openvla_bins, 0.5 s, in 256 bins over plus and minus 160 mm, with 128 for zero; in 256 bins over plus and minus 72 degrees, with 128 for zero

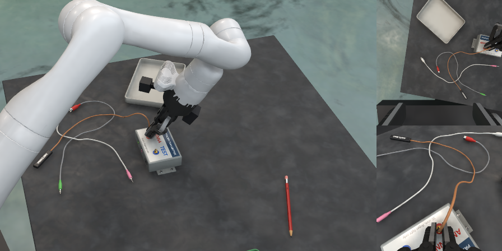R -80 7 1469, -53 56 64, 22 -64 74, 8. L -256 -289 1384, -4 74 67, 51 59 -63, 85. Camera 1903, 4 -74 -67

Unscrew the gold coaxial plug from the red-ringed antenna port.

127 126 132 130 90 94 15 128 128 128 128 128 128 255
